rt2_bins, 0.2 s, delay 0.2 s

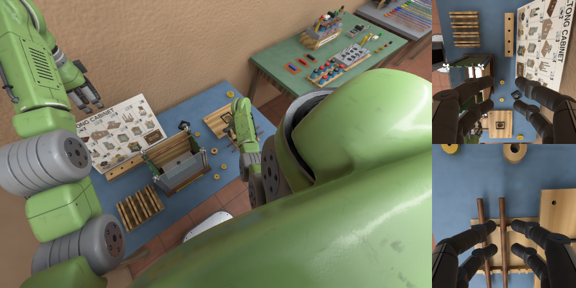R 443 -409 837, 0 1 -100, 100 2 0, 19, tips 18 -17 147, 18 17 147, -18 17 147, -18 -17 147. L 631 85 1249, 0 0 -100, 100 -1 0, 28, tips 19 22 146, 18 -22 147, -18 -22 147, -18 22 147. Base. Camera 89 -38 1675, 39 -26 -88, -56 -83 0

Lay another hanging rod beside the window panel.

0 128 126 125 128 128 128 217 128 128 128 128 128 128 128 128 128 128 128 128 128 128 128 128 128 128 199 128 128 128 128 128 128 128 128 128 128 128 128 128 128 128
